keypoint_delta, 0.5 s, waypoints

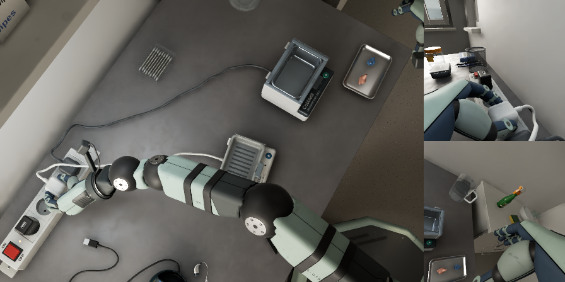R 369 745 393, 0 100 0, -23 0 97, 81, tips 13 -10 103, 18 89 104, 3 90 105, -11 90 102. L -325 976 140, -64 68 37, 52 3 85, 29, tips 20 -17 104, 20 -59 105, 10 -58 105, -8 -36 47. Camera 1037, 1 97 25, 100 -1 0

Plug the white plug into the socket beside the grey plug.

R497500501500501500500501500 L498494503493501486509502510t500454476i497523491m494523489r500501501
